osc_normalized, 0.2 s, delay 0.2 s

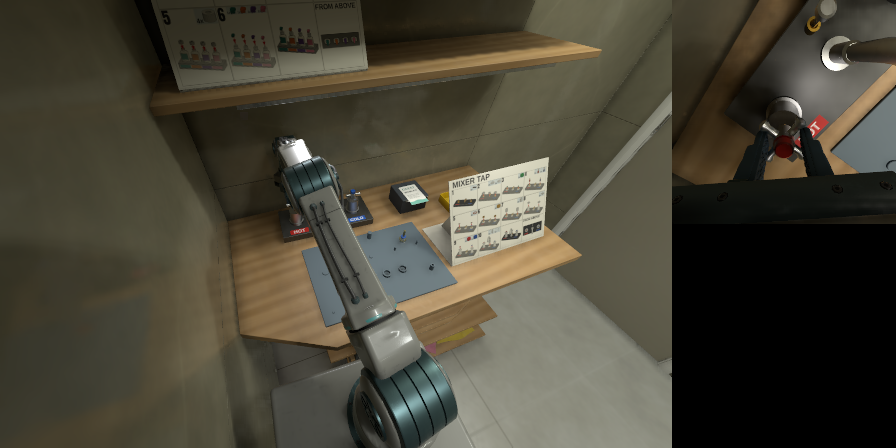R 747 63 127, 0 0 -100, -71 -71 0, 34. Base. Head -17 46. Camera 1 127 772, 67 -20 -72, -29 -96 0

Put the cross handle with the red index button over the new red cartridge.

[0.002, -0.001, -0.007, 0.000, 0.000, 0.000, 0.98, 0.000, 0.000, 0.000, 0.000, 0.000]
